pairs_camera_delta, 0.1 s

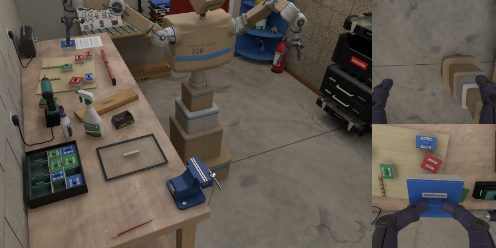R -693 -490 1794, -25 80 54, 34 60 -73, 19, tips 0 -18 145, 0 18 146. L 593 -366 1767, -2 77 63, -92 24 -32, 126, tips 0 75 146, 0 -74 147. Base. Camera 1965, 2 -78 -63

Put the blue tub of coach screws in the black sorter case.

R: position x=+1 y=-1 z=-1 rotation rx=+0.0 ry=+0.0 rz=+0.0 grip=-14 thumb thumb_x=+0 thumb_y=+21 thumb_z=-10 index index_x=+0 index_y=-33 index_z=-17 | L: position x=+1 y=+0 z=+0 | base forward=+46 left=-15 turn_left=+0.1
